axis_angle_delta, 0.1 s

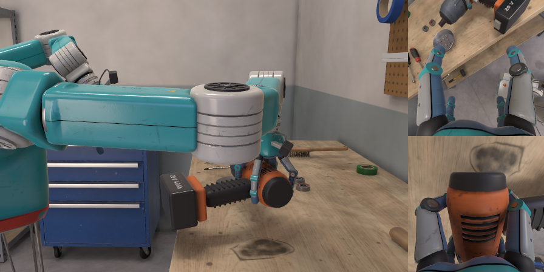R 485 -411 985, 0 -2 -100, -30 95 -2, 90, tips 0 -52 123, 55 0 125, 0 51 123, -48 0 123. L 343 -96 1086, 36 -50 -79, -61 -76 21, 126, tips 0 73 123, 73 0 123, 0 -73 123, -73 0 123. Camera -113 -848 1247, 68 71 -20, 72 -69 0

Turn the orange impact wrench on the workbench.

right position: -0.2 0.1 0.5; rotation: 0.18 0.29 -0.94 9.2; gripper: 7.5; thumb: 0.0 2.8 -0.3; index: -4.2 0.0 -0.6; middle: -0.2 -4.5 -1.2; ring: 4.2 0.0 -1.2
left position: -0.2 -0.4 -1.4; rotation: -0.48 -0.59 -0.65 6.6
